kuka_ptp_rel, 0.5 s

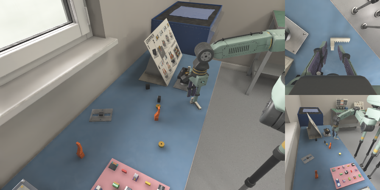R joints 99 105 -93 130 99 -78 163, 529 -205 51, 0 0 -100, -73 69 0, 32. Torso joints 618. Base. Camera 405 480 627, 41 -63 -66, -85 -53 -2

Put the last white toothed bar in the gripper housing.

PTP_REL {A1 -0.63, A2 -0.76, A3 -2.72, A4 -0.06, A5 -2.28, A6 1.58, A7 0.17}
GRIP(21.2)
